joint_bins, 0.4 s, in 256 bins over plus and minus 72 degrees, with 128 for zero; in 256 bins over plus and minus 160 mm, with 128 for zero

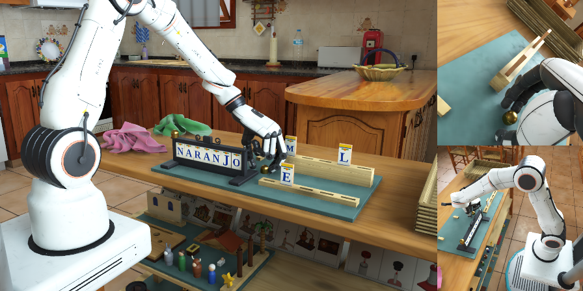R joints 3 22 106 -64 60 89, 630 -151 35, 0 0 -100, 22 -98 0, 38, tips 21 37 176, 33 95 178, 9 98 178, -14 57 94, -30 56 84. Torso joints 395. Camera -351 -650 425, 79 54 -29, 56 -83 -1

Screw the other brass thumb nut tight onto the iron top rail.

128 127 124 129 138 125 68 128 128 128 128 128 128 128 128 128 128 128 128 128 128 128 128
